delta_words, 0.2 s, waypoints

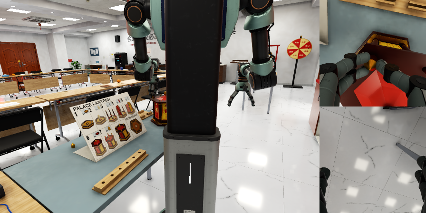R 525 326 1133, 0 100 0, -98 0 18, 126, tips 0 -75 146, 12 74 147, -12 74 147. L -56 288 1316, -4 100 -6, 42 7 90, 8, tips 0 13 143, 12 -12 145, -12 -13 145. Base. Camera 1249, -1 28 96, 100 3 0

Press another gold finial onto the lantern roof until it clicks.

R right 0i500500500m500500500 L down 9 close 8t500466477i500528484m500530483 B500500500
